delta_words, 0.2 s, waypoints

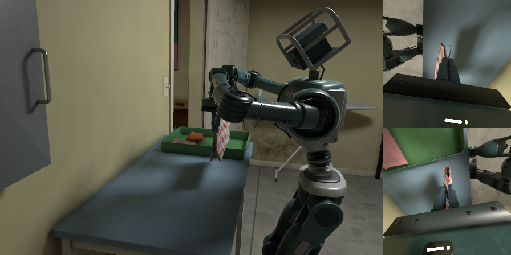R 170 327 1502, 0 100 0, 97 0 -25, 7. L 101 326 1255, -1 100 0, -97 -1 26, 4. Base. Camera 561, 0 25 97, 100 -2 0

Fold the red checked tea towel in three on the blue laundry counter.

R right 1 tipaway 0 close 1 L up 1 away 1 tipaway 0 open 3 B496471500
